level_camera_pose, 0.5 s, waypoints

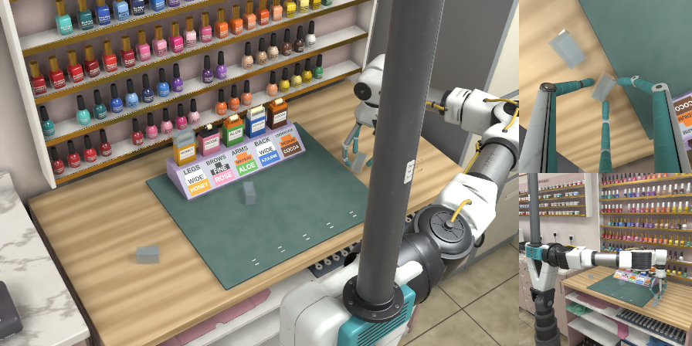R 316 1161 1314, -6 100 3, -90 -7 43, 52, tips 0 -32 200, 28 16 200, -28 17 199. Base. Camera 1192, 2 68 73, 100 -4 0
R579790579494600503410493543052t500500500i500500500m500500500 B500500500

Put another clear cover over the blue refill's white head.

R579791578494600503410493543029t500513498i488494498m513492499
